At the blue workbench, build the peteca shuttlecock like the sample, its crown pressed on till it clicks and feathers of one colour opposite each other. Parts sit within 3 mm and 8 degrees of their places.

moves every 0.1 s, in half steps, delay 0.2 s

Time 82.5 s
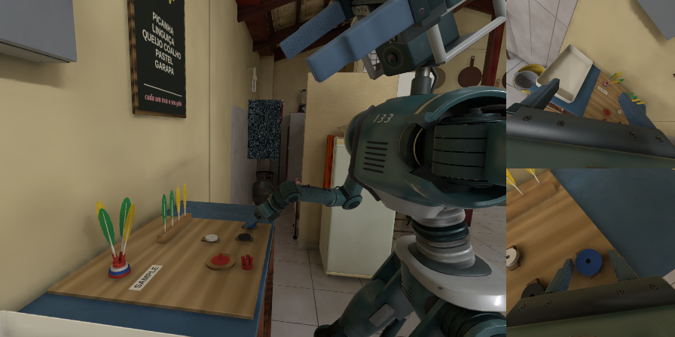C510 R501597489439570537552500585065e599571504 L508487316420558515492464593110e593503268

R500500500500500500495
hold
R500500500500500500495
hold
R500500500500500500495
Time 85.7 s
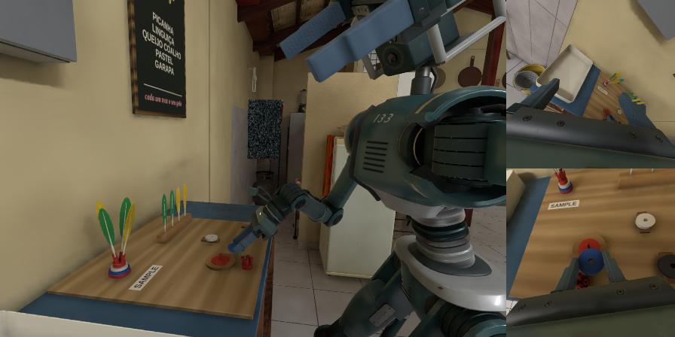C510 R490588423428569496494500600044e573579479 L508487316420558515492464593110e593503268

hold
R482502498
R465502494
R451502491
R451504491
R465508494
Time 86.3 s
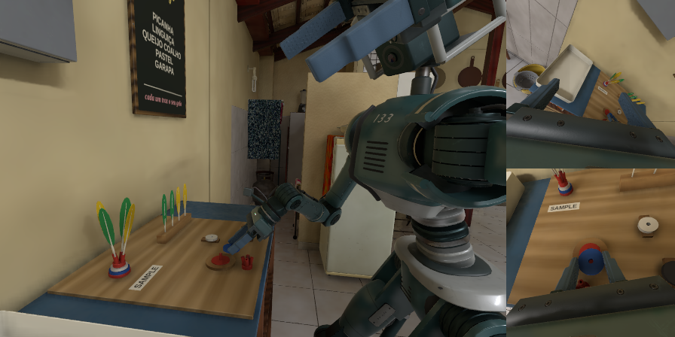C510 R484589422428569496494500600044e569578477 L508487316420558515492464593110e593503268

R483512496
R496518498
R500522500
R501524501
R500520500
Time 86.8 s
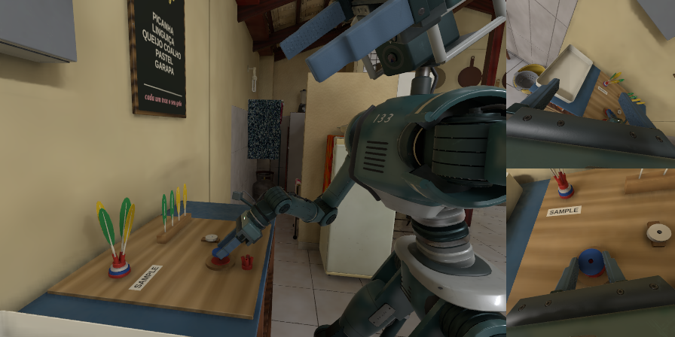C510 R480593422428569496494500600044e567578476 L508487316420558515492464593110e593503268

R500514500
hold
hold
R500502500500500500518
hold
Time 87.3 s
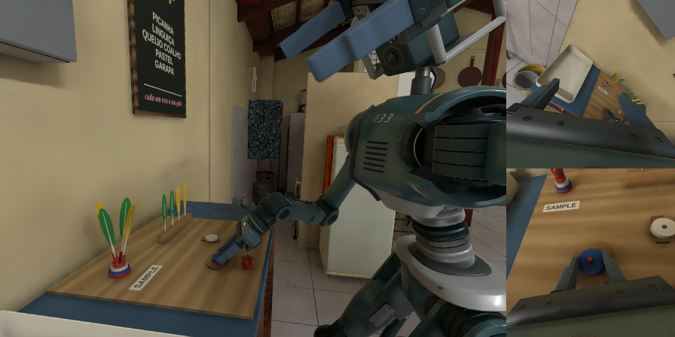C510 R480596422428569496494500600044e568578476 L508487316420558515492464593110e593503268

hold
hold
R500498500
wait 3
R503482500e499502496
R507464502500498500496e496500498
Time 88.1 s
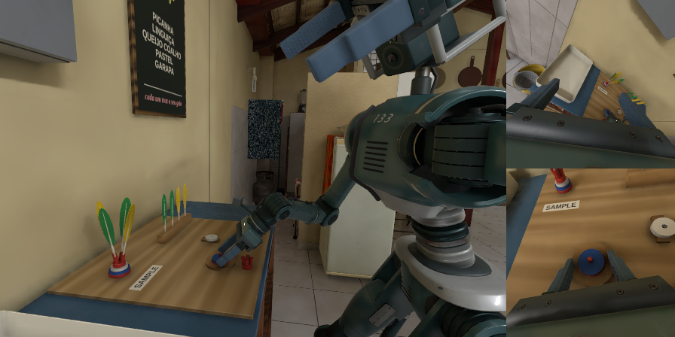C510 R480596422428569496494500600062e568578476 L508487316420558515492464593110e593503268

R506456516
R500460535501496501500
R491472565500492503500
R483486588498488504500
R478494604500486506500e531468593
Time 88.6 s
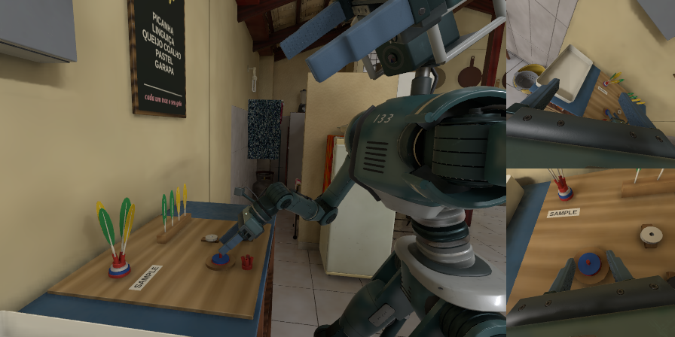C510 R480587426428569494492499600058e567576483 L508487316420558515492464593110e593503268

R478494607500484506500e534462591
R479498598498486504500e532458579
R478502585498488504500e525462563
R481512556498492504500e515476537
R485520528e503484521
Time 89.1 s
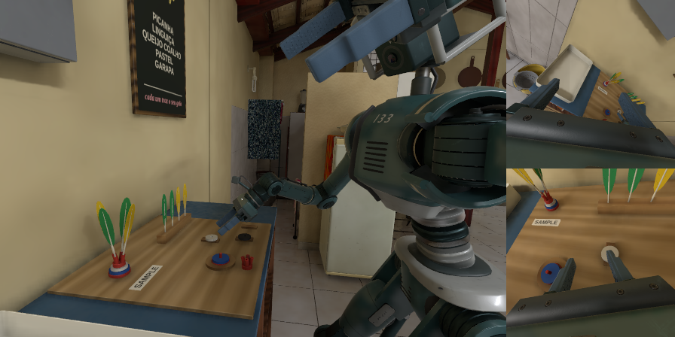C510 R475586452426566484479500598058e575566504 L508487316420558515492464593110e593503268

R491516508
hold
hold
hold
hold
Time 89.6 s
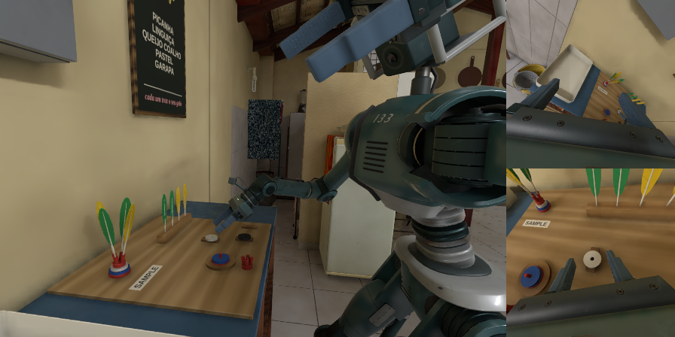C510 R472589457426565482477500597058e575564507 L508487316420558515492464593110e593503268

R493514498500500500496
R485526495
R480530496
R482524495e485498495
R483520496e483492502
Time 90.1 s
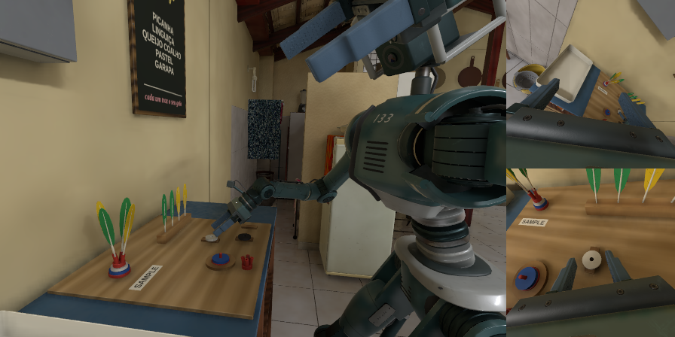C510 R470592457426565482477500597054e575565506 L508487316420558515492464593110e593503268

R487516498e486492502
R493510498
hold
hold
R500500500500500500495
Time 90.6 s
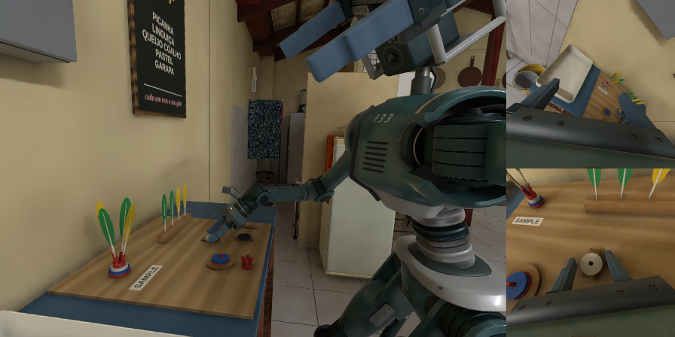C510 R467596456426565482477500597054e571564505 L508487316420558515492464593110e593503268

hold
R500500500500500500495
hold
R500500500500500500495
hold
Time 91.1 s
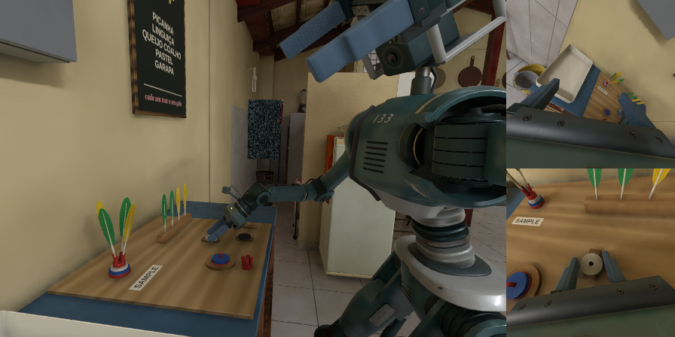C510 R467596456426565482477500597044e571564505 L508487316420558515492464593110e593503268

R500500500500500500495
hold
R500500500500500500495
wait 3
R500484500
R503468497
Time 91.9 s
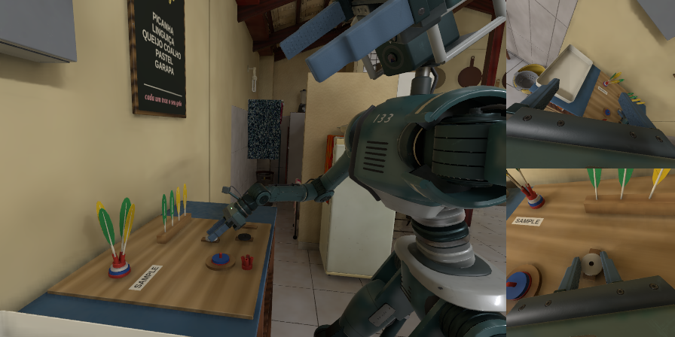C510 R467596456426565482477500597036e571564505 L508487316420558515492464593110e593503268

R512462484500502500500
R521468464500506500500
R535480441500510500500
R547492424500512500500
R553498416500512500500
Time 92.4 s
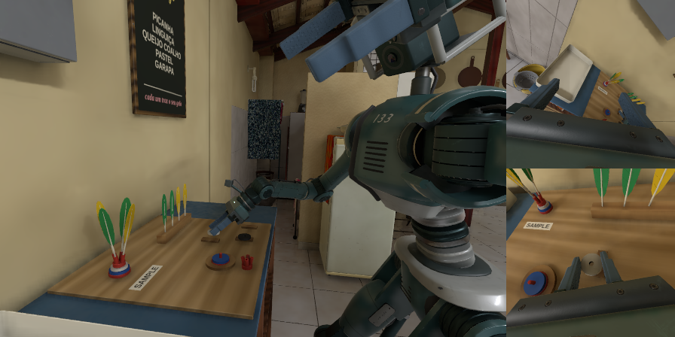C510 R470589451425564484480500598036e570564505 L508487316420558515492464593110e593503268

R553500413499514499500e503546429
R549500417499514499500e503542427
R547500424500512500500e502534431
R535498444500508500500e502522449
R523500463500506500500
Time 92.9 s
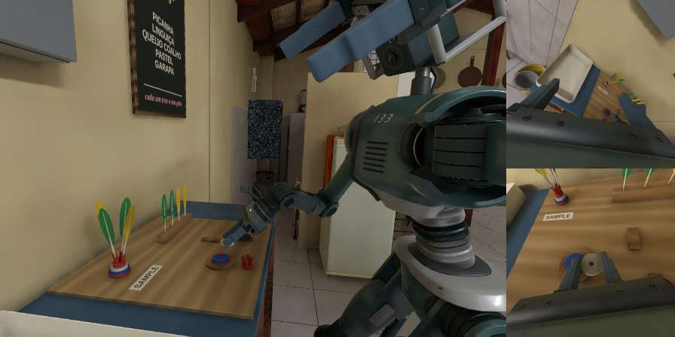C510 R483588430424565493491500600036e571574489 L508487316420558515491464593110e593503268

R511500482
hold
hold
hold
hold
hold
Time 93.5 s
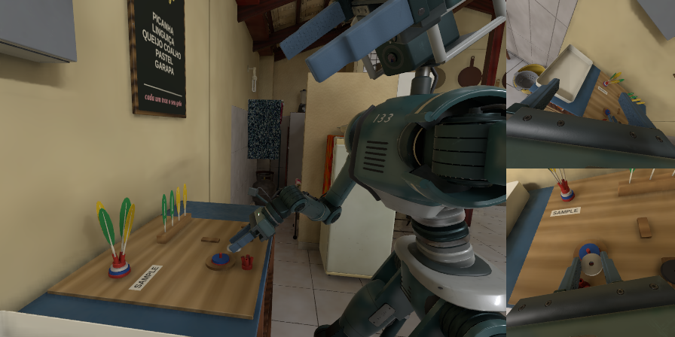C510 R488588423424565496495500600036e572578481 L508487316420558515492464593110e593503268

hold
R486500497
R472502493
R459502491
R458502492
R469508496
R483512496
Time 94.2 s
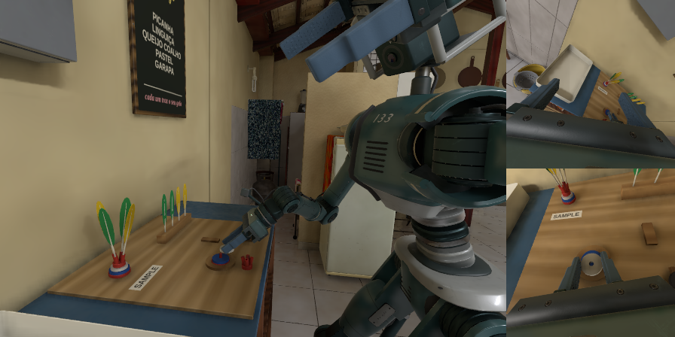C510 R482588422424565496495500600036e568577480 L508487316420558515491464593110e593503268

R496516498
R499516499
R500518500
R501518501
R501512501
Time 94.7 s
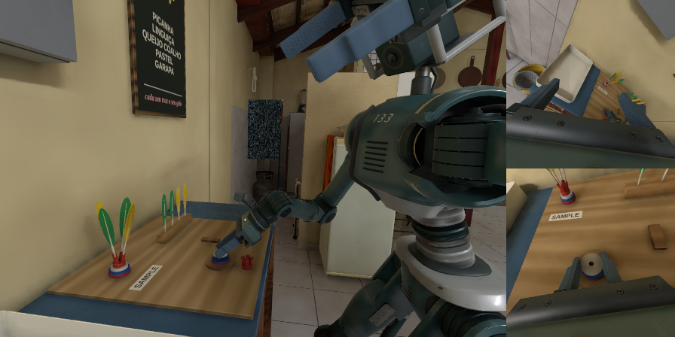C510 R478592421424565496495500600036e566577478 L508487316420558515492464593110e593503268

R500506500
hold
hold
R500502500500500500517
hold
hold
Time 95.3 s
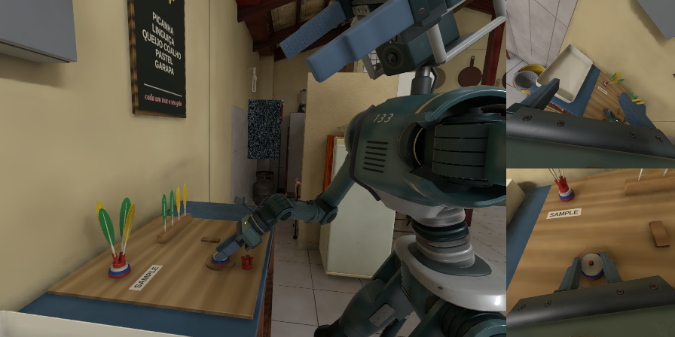C510 R478594421424564496495500600036e567577479 L508487316420558515492464593110e593503268

hold
hold
hold
R503482500
R508466500
R513458499501496499500e493498501
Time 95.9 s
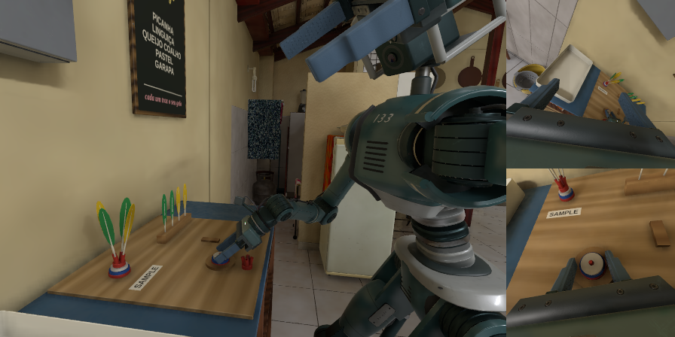C510 R478594421424564496495500600053e567577479 L508487316420558515492464593110e593503268

R518462499500492497496
R524474497500486497500
R530488497501478499500
R538498497501470499500
R545500496500466497500
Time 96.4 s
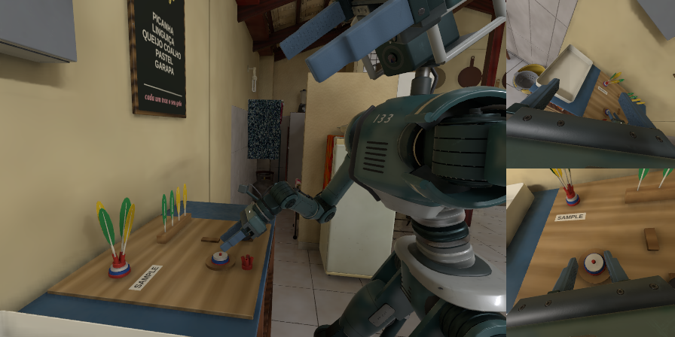C510 R483585421425566491487500599049e567576483 L508487316420558515492464593110e593503268

R547500495500464497500
R547500495502464496500
R547500495503464497500
R545498496501466499500e518476546
R537502496500470497500
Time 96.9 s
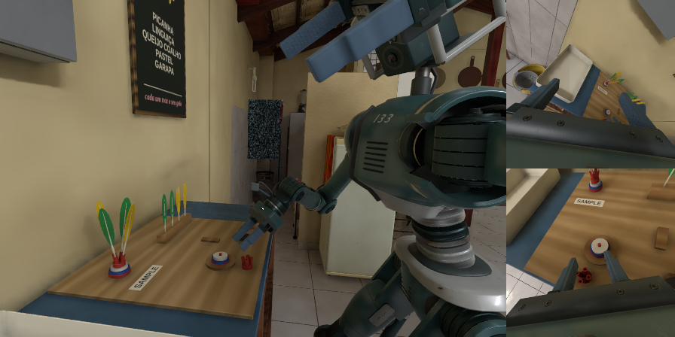C510 R495585420433568469458500591049e572570497 L508487316420558515492464593110e593503268

R529508496500476497500e504474534
R514516495501486499500e496478525
R503522494501492499500e494486514
R499518496e496494504
hold
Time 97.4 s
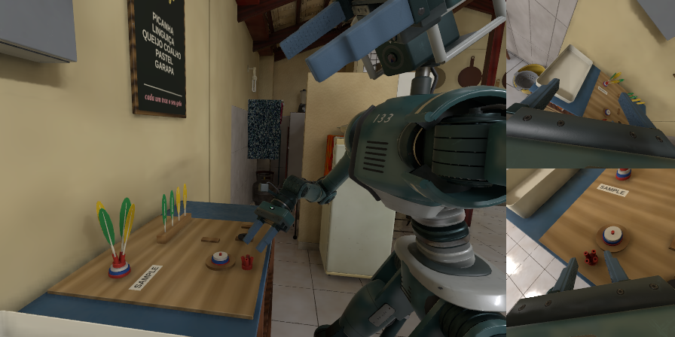C510 R502587419442569457440500580049e573565504 L508487316420558515492464593110e593503268

hold
hold
hold
R493514495500500500496
R488528490
R486534488
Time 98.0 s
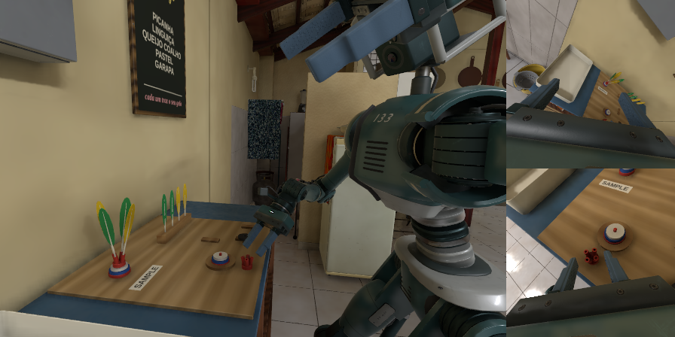C510 R502588419443569456439500579049e573565505 L508487316420558515492464593110e593503268

R486532488e492504491
R488526490e486498497
R488518492e486496499
R493510495e492498500
R499504499e497498500
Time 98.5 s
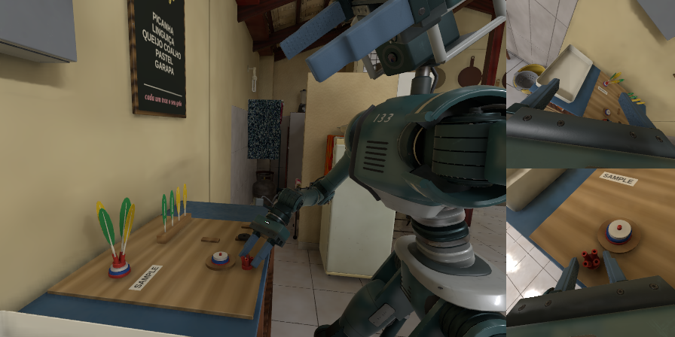C510 R499596416443569456439500579045e571566502 L508487316420558515492464593110e593503268

hold
hold
R500500500500500500460
R500500500500500500460
R500500500500500500460
R500500500500500500465
